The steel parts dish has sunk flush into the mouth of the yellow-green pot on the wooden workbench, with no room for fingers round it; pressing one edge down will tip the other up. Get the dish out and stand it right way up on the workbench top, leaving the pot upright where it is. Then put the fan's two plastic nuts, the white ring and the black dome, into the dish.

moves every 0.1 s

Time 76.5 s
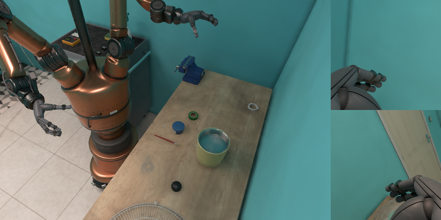C547 R413637375597524494493506400081t513490603i518589604m503590605r489590602e340584458 L540602464559541431420535452081t513510603i518411604m503411605r489410602e443579541

hold
Lt504498501i501497499m500499500
Lt524483502i503487494m500491499r499497499
Lt544454493i507477486m501476493r497486494
Lt542430475i509473479m501467484r495478489
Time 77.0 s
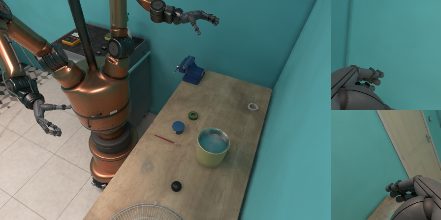C547 R413637375597524494493506400081t513490603i518589604m503590605r489590602e340584458 L540602464559541431420535452081t537494605i521399599m503400604r488405601e443579541

Lt524436470m501470481r493473481
Lt503458477m501482485r494481484
Lt495480488i502493492m501491490r496488487
Lt494491495
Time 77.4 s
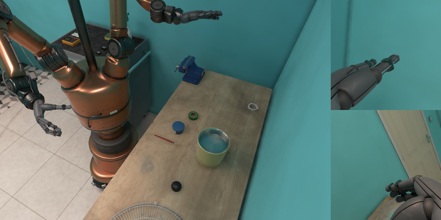C547 R413637375597524494493506400081t513490603i518589604m503590605r489590602e340584458 L540602464559541431420535452043t561431576i528381583m505371585r481378582e443579541

Lt497495497i501497496m500498498r500498498
L499506496500500501500
L498515489501501504500r500501502
L498525482502502506500r500501501
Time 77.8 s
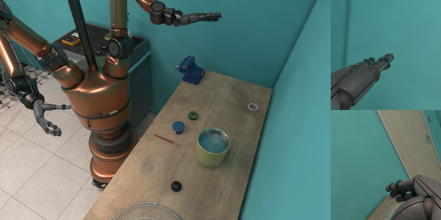C547 R413637375597524494493506400081t513490603i518589604m503590605r489590602e340584458 L540605462558543431418534453040t558426573i528379581m505369583r481376579e445578540

L497533477503502508500t499499500i501500500m500502502r500502502
L496538474503502509500i500502502m500504504r500503503
L496539473503502510500i499504505m500507508r501508508
L496538473503502510500i499504504m500508509r501508508
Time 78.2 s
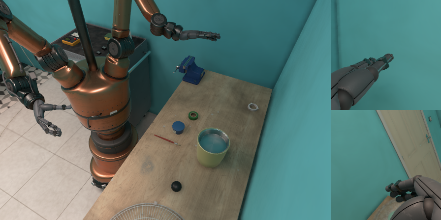C547 R413637375597524494493506400081t513490603i518589604m503590605r489590602e340584458 L538621451549553431413525457036t557426573i528381583m505373588r481381584e454578533

L496538473503503510500i499504504m500508507r501507507
L496539473503503509500t499499499i500501501m500502502r501505505
L496539473503502509500t501501500i500501501m500498498r500498498
L496539473503502510500t501501500
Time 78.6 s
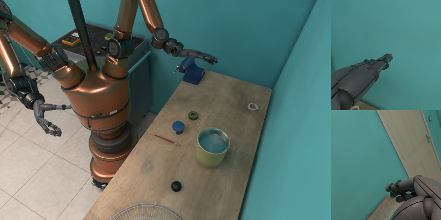C547 R413637375597524494493506400081t513490603i518589604m503590605r489590602e340584458 L536638439539563432409514461031t556425572i528384586m505378593r482387591e466580523

L496539473503503510500i500500499m500500499r500498498
L496538473503503509500i500500499m500499499r500502502
L496538473503502509500t499500500i500502502m500501501r500504504
L496538473503502509500t498499499i499505505m500505504r500505504
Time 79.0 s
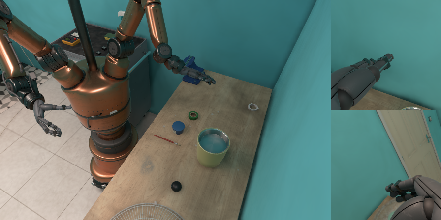C547 R413637375597524494493506400081t513490603i518589604m503590605r489590602e340584458 L534656427527571434407502464033t557426573i528385586m505376592r482387590e477585511

L496539473503503510500t497498499i499506506m500507505r501505504
L496539473503503510500t496497499i499507505m500507505r501507505
L496539473503502509500t496497499i499506504m500508506r501507505
L496539473503502509500t503502501i500501500m500500501r500499499
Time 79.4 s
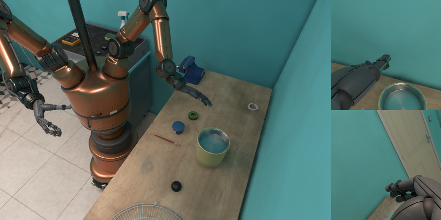C547 R413637375597524494493506400081t513490603i518589604m503590605r489590602e340584458 L532673415514576437406490468021t553423572i526393593m505385598r483394596e487593498

L496538473503503509500i500501500m500501501r500498499
L497538474503502510500e519529474
L497538474503502509500i500502502m500500499r500501501
L497533478503502508500i500503502m500500499r500500499
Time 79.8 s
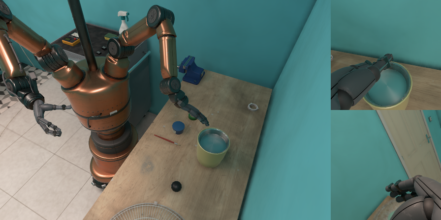C547 R413637375597524494493506400081t513490603i518589604m503590605r489590602e340584458 L531690404500581441407478470023t557426573i526394594m505386599r483392595e495605486

L497525483502502506500t499499500i500504503m500502501r500501500
L498515489501501504500t501500500i500500501r500501500
Li500499499
Lt500501500r500501501
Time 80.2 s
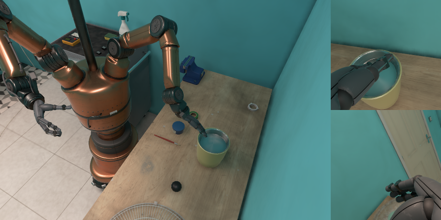C547 R414637375597524494493506400081t513490603i518589604m503590605r489590602e340584458 L530698398494582443408473471022t558426573i526396596m505388600r483394595e497612481

L500499501
hold
L503505498i500499500
L507514495500498500500
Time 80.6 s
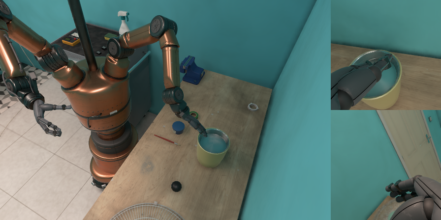C547 R413637375597524494493506400081t513490603i518589604m503590605r489590602e340584458 L530698398494582442408473471022t557427573i526395594m505388600r483394596e497612481

L509522493
L509527492500498500500
L506526494
L502522498
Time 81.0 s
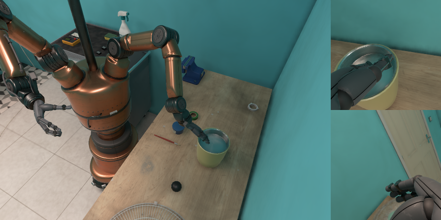C547 R414637375597524494493506400081t513490603i518589604m503590605r489590602e340584458 L534709395495582442409473469023t557427573i526395595m505388600r483394596e499621475

L501517500
L501513501
L501510501
L500507500500499500500
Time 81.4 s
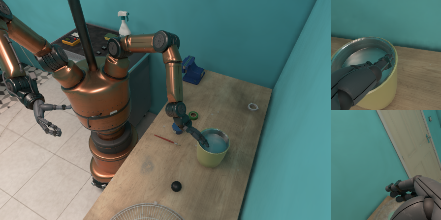C547 R413637375597524494493506400081t513490603i518589604m503590605r489590602e340584458 L534716395495582442409473469023t557427573i526395595m505388600r483394596e500625473

L501505500
L502505500
L502506501
L503507500
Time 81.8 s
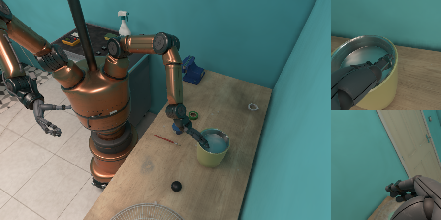C547 R413637375597524494493506400081t513490603i518589604m503590605r489590602e340584458 L535717395497582442409474468023t557427573i526395595m505388600r485394596e500626473

L503507500
Lr497501500
hold
Lr496502501
hold
L502506500r495503501
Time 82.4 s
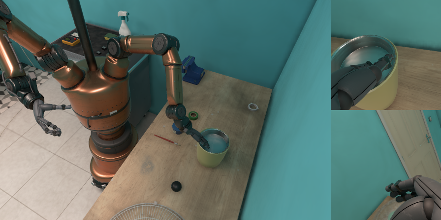C547 R413637375597524494493506400081t513490603i518589604m503590605r489590602e340584458 L535718395498582443409475467023t557427573i526395595m505388600r486393595e500627472

L503507500
L504508501r494503502
L504509501
L504510501
